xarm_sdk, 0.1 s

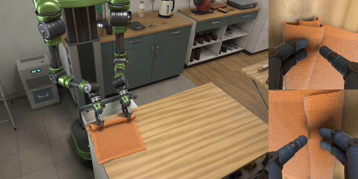R 468 -93 844, 30 0 -95, -95 1 -30, 20, tips 0 -19 145, 12 18 146, -12 18 146. L 484 92 844, 32 0 -95, 95 0 32, 20, tips 0 19 146, 12 -18 147, -12 -18 147. Base. Camera 1425 -376 1901, -69 37 -62, 46 89 2
right.set_servo_cartesian([468.4, -92.6, 843.9, -162.4, 0.0, -90.6])
right.set_gripper_position(136)
right.move_thumb(0.0, -19.1, 145.2)
right.move_index(11.5, 18.4, 146.3)
right.move_middle(-11.5, 18.2, 146.3)
left.set_servo_cartesian([484.5, 92.3, 844.0, 161.6, 0.1, 89.7])
left.set_gripper_position(133)
left.move_thumb(0.0, 19.1, 145.6)
left.move_index(11.5, -17.8, 146.8)
left.move_middle(-11.5, -17.7, 146.9)
base.move(0.0, 0.0, 0.0)

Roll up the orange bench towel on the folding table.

right.set_servo_cartesian([474.2, -92.6, 844.1, -154.4, 0.1, -90.6])
right.set_gripper_position(143)
right.move_thumb(0.0, -19.9, 145.6)
right.move_index(11.5, 18.5, 146.7)
right.move_middle(-11.5, 18.4, 146.7)
left.set_servo_cartesian([490.2, 92.3, 845.1, 154.2, 0.0, 89.7])
left.set_gripper_position(139)
left.move_thumb(0.0, 19.6, 145.6)
left.move_index(11.5, -18.1, 146.9)
left.move_middle(-11.5, -18.3, 146.9)
base.move(0.1, 0.0, 0.0)
